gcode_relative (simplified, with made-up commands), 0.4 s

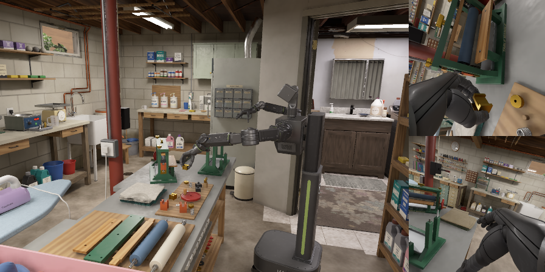R 502 -273 325, 13 52 -84, 95 18 26, 81, tips 13 -10 103, 18 89 104, 3 90 105, -11 90 102, -24 88 86. L 557 532 127, 3 40 -92, -100 1 -3, 24, tips 14 -21 104, 17 -58 105, 4 -57 105, -10 -56 102, -23 -54 92. Base. Camera -323 1961 667, 46 -87 -20, -88 -47 2

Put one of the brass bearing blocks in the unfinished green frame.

T2 G91 G1 X8.1 Y-81.0 Z60.7 A-1.8 B-1.5 C-15.0 S8.7
